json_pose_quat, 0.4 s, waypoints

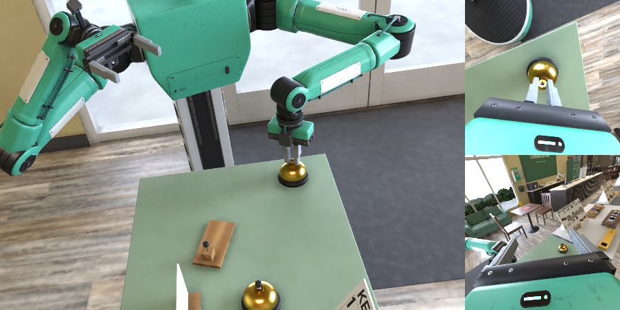R 482 -221 454, 82 54 -17, 55 -84 -3, 110. L 492 115 68, 0 0 -100, 73 69 0, 17. Camera 1374 -256 878, -76 18 -63, 32 94 -12
{"right": {"position": [0.482, -0.221, 0.454], "rotation": [0.193, -0.737, -0.211, -0.613], "gripper": 0.110}, "left": {"position": [0.492, 0.115, 0.068], "rotation": [0.000, -0.395, -0.919, 0.000], "gripper": 0.017}}

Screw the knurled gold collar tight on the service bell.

{"right": {"position": [0.482, -0.222, 0.454]}, "left": {"position": [0.492, 0.115, 0.067], "rotation": [0.001, -0.519, -0.855, 0.000], "gripper": 0.032}}
